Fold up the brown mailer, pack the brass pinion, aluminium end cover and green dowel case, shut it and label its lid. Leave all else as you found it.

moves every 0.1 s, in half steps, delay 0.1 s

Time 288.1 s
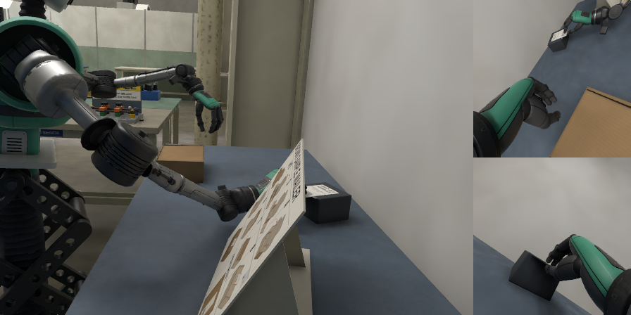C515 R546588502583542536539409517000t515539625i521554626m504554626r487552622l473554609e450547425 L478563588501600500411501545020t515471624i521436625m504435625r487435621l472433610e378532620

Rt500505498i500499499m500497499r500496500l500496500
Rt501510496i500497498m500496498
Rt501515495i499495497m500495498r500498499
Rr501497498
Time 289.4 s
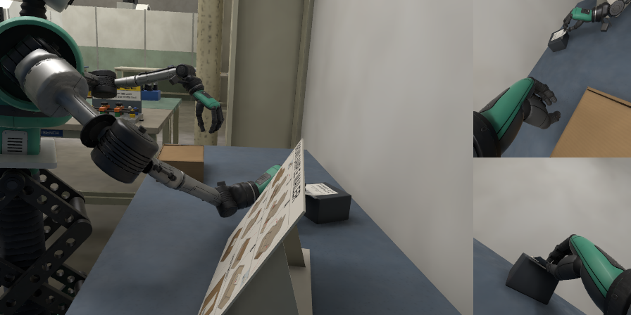C515 R545584501583543535539409517000t515542624i520554625m504552625r488549621l473550609e450543421 L478563588501600500411500545020t515471624i521436625m504435625r487435621l472433610e378532620

R480460491
R475454488
R467450485
R465440486
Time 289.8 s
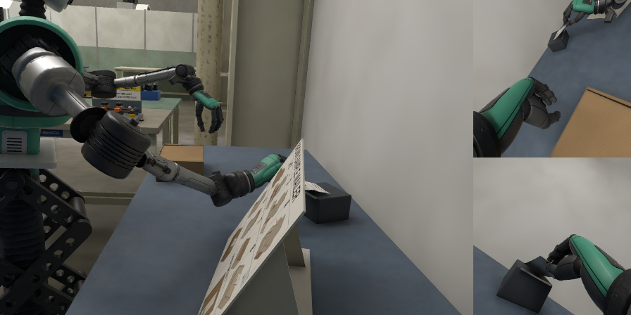C515 R540575499583543535539410517000t515542624i521554625m504552625r488549621l473550609e447538414 L478563588501600500411501545020t515471624i521436625m504435625r487435621l472433610e378532620

R466432487
R470424489
R475428488
R485450493
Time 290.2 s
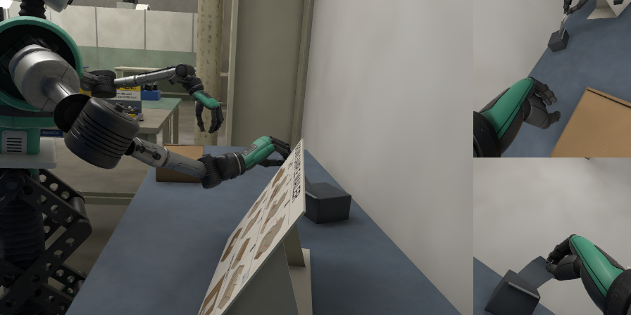C515 R534562496583542535539409517000t515542624i521554625m504552625r488549621l473550609e444531406 L478563588501600500411501545020t515471624i521436625m504435625r487435621l472433610e378532620

R495480498
hold
hold
hold
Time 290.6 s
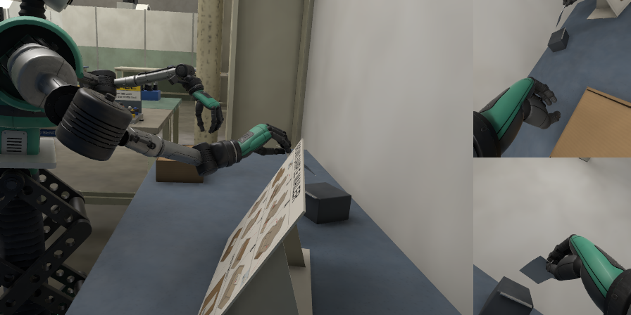C515 R533557496583542536539409517000t515542624i521554625m504552625r488549621l473550609e443529405 L478563588501600500411501545020t515471624i521436625m504435625r487435621l472433610e378532620

hold
B499501499
B495506494
B490513487
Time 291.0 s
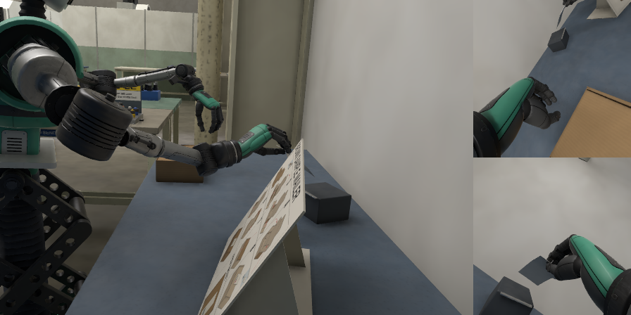C515 R533557496583542536539409517000t515542624i521554625m504552625r488549621l473550609e443529405 L478563588501600500411500545020t515471624i521436625m504435625r487435621l472433610e378532620

R495496502t500509497m500495498 B485521480
B480527474
B475533468
B471538463
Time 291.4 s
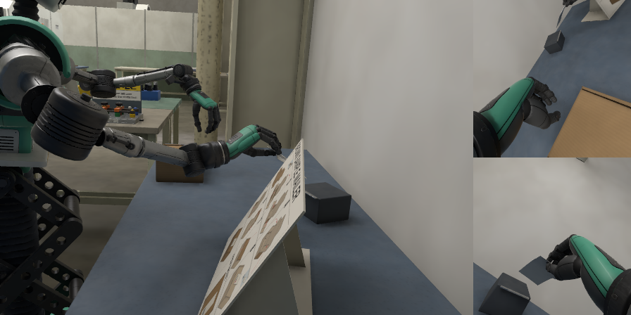C515 R524558492585542532540409515000t515542624i521553625m504552625r488549621l473550609e430530406 L475563586500600500413500549020t515471624i521436625m504435625r487435621l472433610e375532624

B469543460
B467546457
B467547455
B466547455
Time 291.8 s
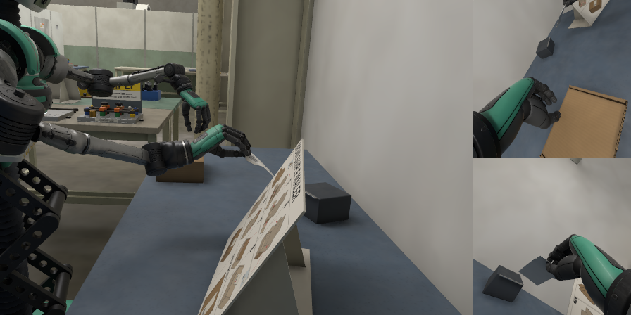C515 R501557483588542521541409510000t515542624i521553625m503552625r488549621l473550609e393530411 L464563583501600500420500560020t515471624i521436625m504435625r487435621l472433610e370532634

B467546456
B468544458
B471540462
B474536467
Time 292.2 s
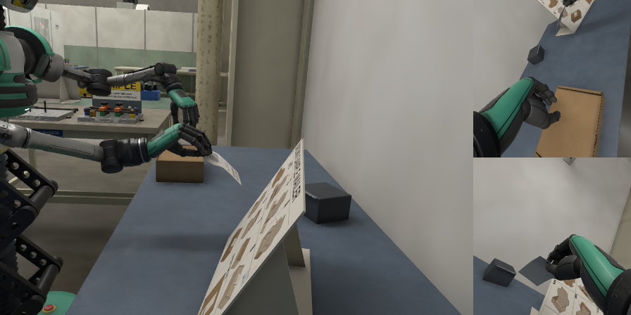C515 R478557478590542510542409505000t515542624i521553625m503552625r488549621l473550609e364530419 L453562582501600500427501569020t515471624i521436625m504435625r487435621l472433610e366532643

B478530472
B482523477
B488516484
B493509491
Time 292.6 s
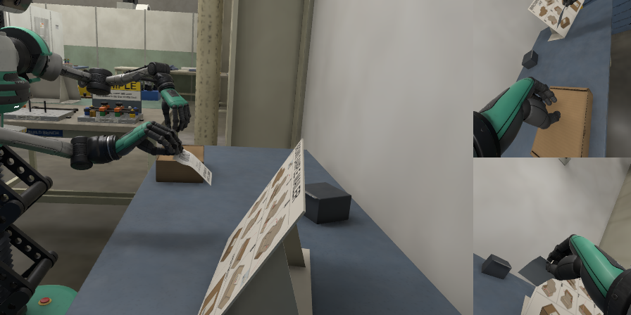C515 R465557477591542504542409502000t515542624i521553625m503552625r488549621l473550609e350530424 L447563583501600500432501574020t515471624i521436625m504435625r487435621l472433610e365532648

hold
R504502498
hold
hold
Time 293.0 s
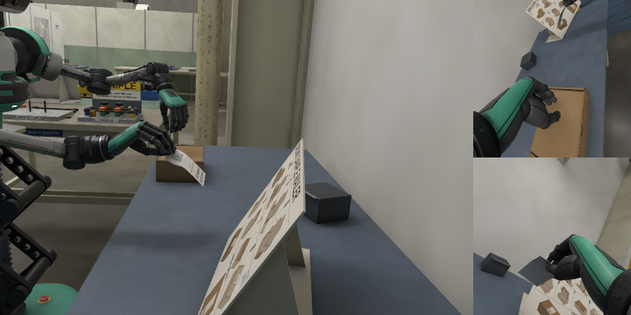C515 R463557476591542502542409501000t515542624i521553625m503552625r488549621l473550609e346530425 L446563582501600500433500575020t515471624i521436625m504435625r487435621l472433610e365532649

hold
R494502546t499510497 L503498516
R492506588 L509500528
R490508618 L514502539500498500500
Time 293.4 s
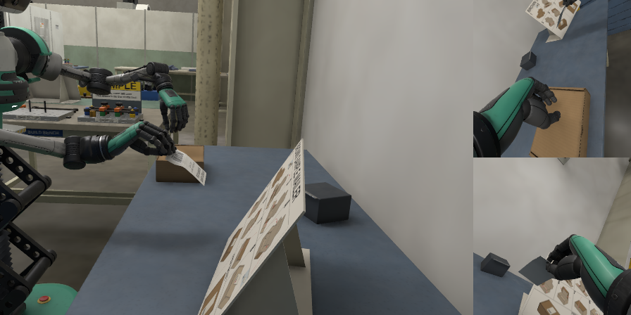C515 R462557478591542502542409501000t515542624i521553625m503552625r488549621l473550609e347530426 L446562583501600500434501575020t515471624i521436625m504435625r487435621l472433610e364532649

R490506618 L514502541
R488506618e548544548 L512498541
R486508615e548542552 L510498539
R489506614e547544560 L510500539
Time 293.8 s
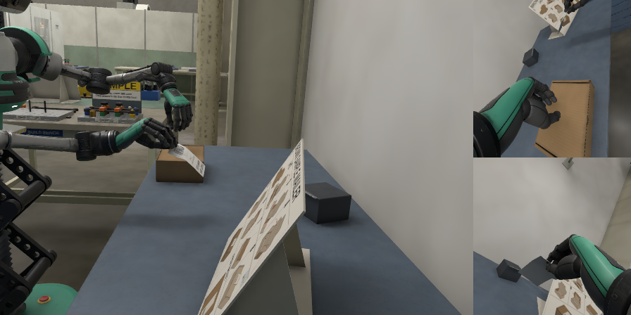C515 R460559504591542502542409501000t515542624i521554625m503552626r488549621l473550609e358542437 L449563592501600500433501574020t515471624i521436625m504435625r487435621l472433610e363532651

R488508616e545546566 L512500537500498500500
R488508616e543544572 L512500539
R488506616500498500500e540540578 L512498539
R489506614e536538584 L512500539
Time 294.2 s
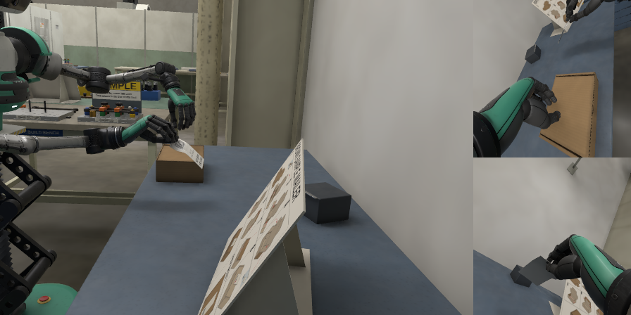C515 R457560527591542502542409501000t515542624i521554625m503552626r488549621l473550609e366551451 L452563599501600499432501574020t515471624i521436625m504435625r487435621l472433610e362531652

R488506616e534534590 L512500539502498502500
R488506616e530530594 L510500537
R489504614e525524597 L512498539
R487506613e521518599 L512498539
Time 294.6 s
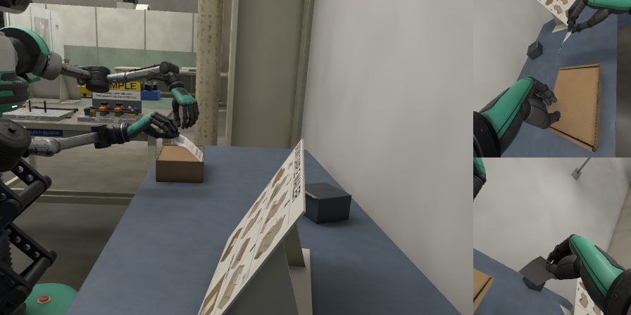C515 R455562547591542503542409501000t515542624i521554625m503552626r488549621l473550609e371556465 L454563606500600500432500573020t515471624i521436625m504435625r487435621l472433610e362530653

R487506613e517514603 L512500539
R489506614e511510607 L510500537500498500500
R489506614e505504608 L512500539
R488506616e501496610 L512498539
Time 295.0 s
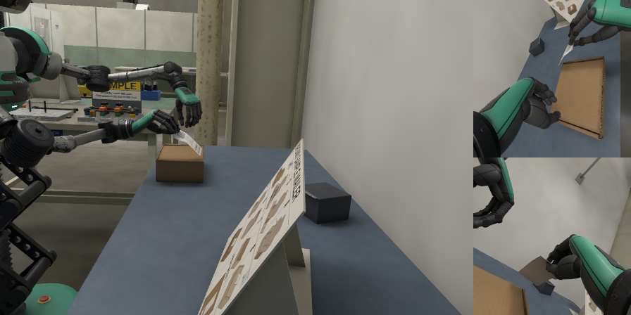C515 R452563570591542503542409501000t515542624i521554625m503552626r488549621l473550609e374559486 L456563613500600500431500573020t515471624i521436625m504435625r487435621l472433610e362530653

R487504607500498500500e501486604 L510500535
R491502570e501484566 L507500522
Re503490526
R500500500500500500500
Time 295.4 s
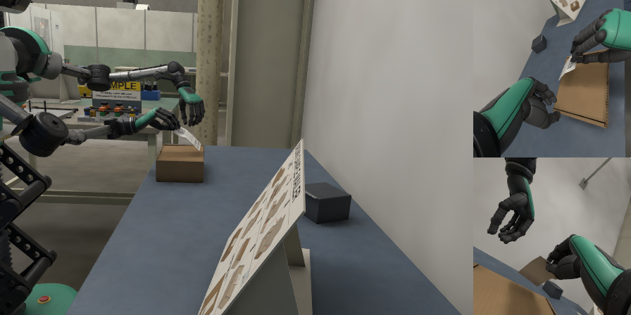C515 R450564590591542503542409501000t515542624i521554625m503552626r488549621l473550609e374557505 L458563620500600500431500572020t515471624i521436625m504435625r487435621l472433610e363529653

R500500496
hold
hold
R492514502e504498498
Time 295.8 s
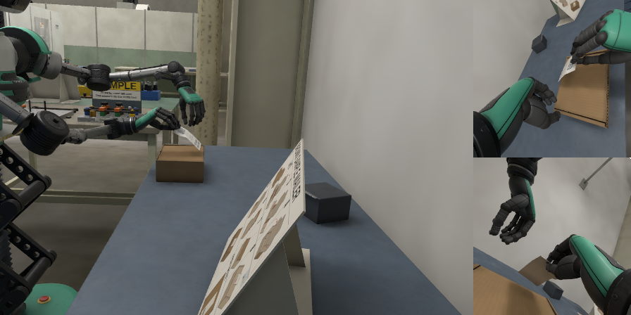C515 R450564590591542503542409501000t515542624i521554625m503552626r488549621l473550609e375557506 L458563620500600500431500572020t515471624i521436625m504435625r487435621l472433610e363529652

R484526499e504496500
R480534497e500502500
R480534497e492506502
R478538499e488512503
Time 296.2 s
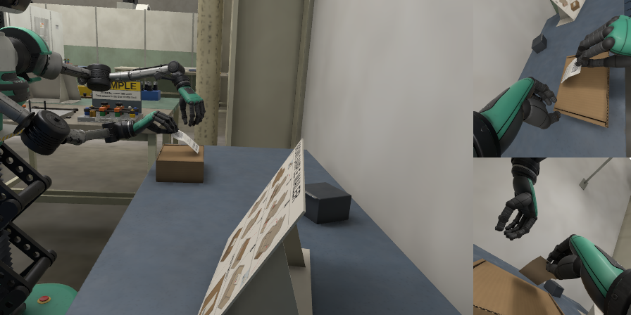C515 R448568590591542503542409501000t515542624i521554625m503552626r488549621l473550609e375556505 L458563620500600500431500572020t515471624i521436625m504435625r487435621l472433610e363529653

R480536501t499509496i500493497m501495497e488512503
R482538499e486516503
R484538499e482520505
R484536499e480518505
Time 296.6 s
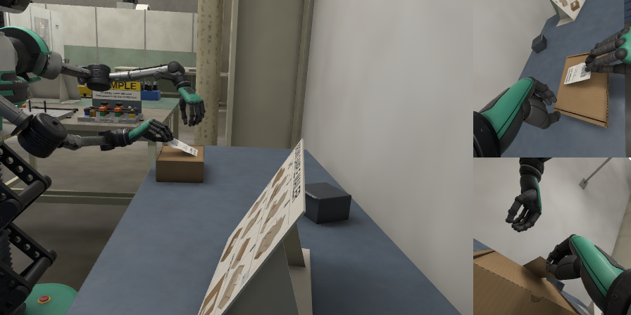C515 R443577590591542503542409501000t515541624i521553625m504552625r488549621l473550609e371560506 L458563620500600500431500572020t515471624i521436625m504435625r487435621l472433610e363529652

R486536499 L498502494
R490522500 L502516466502500502500
R496510500 L505534434506500504500
L506544412508500506500
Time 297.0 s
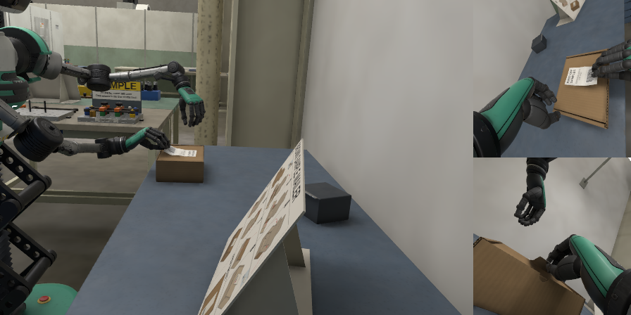C515 R441582590591542503542409501000t515541624i521553625m504551625r488549621l473550609e369562507 L458565616499600501431499572020t515471624i521436625m504435625r487435621l472433610e364530650

L506546410508500506500
L504546410506500504500
L502544414504500504500
L500542422
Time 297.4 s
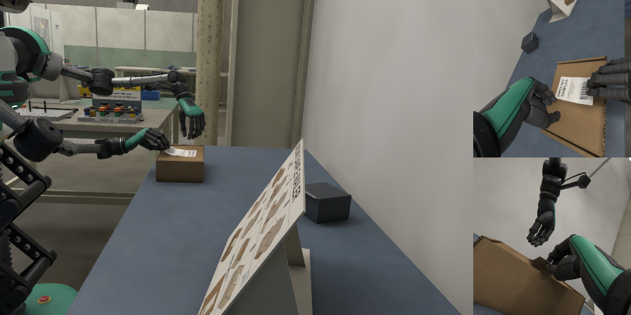C515 R441583590591542503542409501000t515541624i521553625m504551625r488549621l473550609e369562507 L460573601495600505431493572020t515471624i521436625m504435625r487435621l472433610e369533644

L499540436e513512473
L500538462
L501532486
L498520498
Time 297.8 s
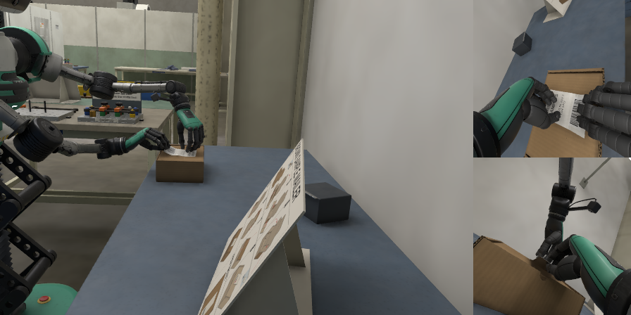C515 R441583590591542503542409501000t515541624i521553625m504552625r488549621l473550609e369562507 L460582588494600506431491572020t515471624i521436625m504435625r487435621l472433610e372536638

hold
Rt499510497i499495498r500498499 Lm500499501
L498512502i501498501
hold
